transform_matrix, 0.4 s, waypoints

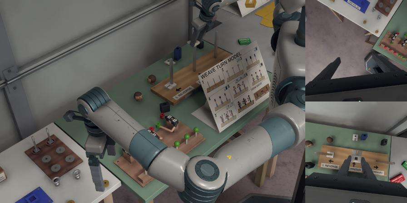R 449 -566 203, 27 -21 -94, -60 -80 0, 40. L 628 427 380, 0 0 -100, 0 -100 0, 128. Base. Camera 304 1227 1357, 16 -74 -65, -98 -17 -5
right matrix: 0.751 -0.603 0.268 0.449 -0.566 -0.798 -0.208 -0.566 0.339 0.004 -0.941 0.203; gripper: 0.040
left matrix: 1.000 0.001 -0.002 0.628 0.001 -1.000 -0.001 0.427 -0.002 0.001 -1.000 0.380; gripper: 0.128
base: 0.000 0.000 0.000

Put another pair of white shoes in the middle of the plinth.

right matrix: 0.752 -0.603 0.267 0.449 -0.567 -0.798 -0.204 -0.567 0.336 0.002 -0.942 0.097; gripper: 0.031
left matrix: 1.000 0.001 -0.001 0.628 0.001 -1.000 -0.001 0.427 -0.001 0.001 -1.000 0.380
